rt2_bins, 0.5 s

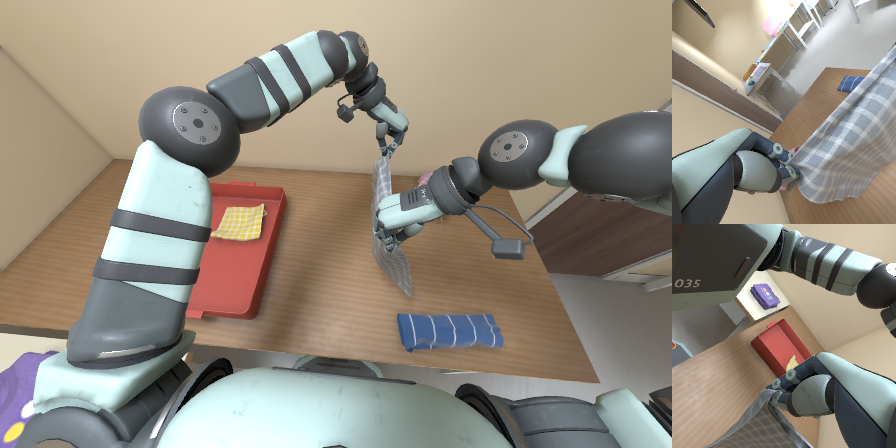R 326 -70 310, 2 0 -100, 0 100 0, 0, tips 13 36 105, 22 40 105, 6 39 104, -8 36 47. L 567 -72 309, 0 0 -100, 0 100 0, 0, tips 15 -37 104, 25 -44 106, 4 -38 104, -8 -36 47. Base. Head 5 55. Camera 127 5 638, 57 5 -82, 9 -100 0

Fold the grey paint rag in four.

0 128 128 128 128 128 128 255 128 128 128 128 128 128 128 128 128 128 128 128 128 128 128 128 128 128 255 128 128 128 128 128 128 128 128 128 128 128 128 128 128 128 128 128
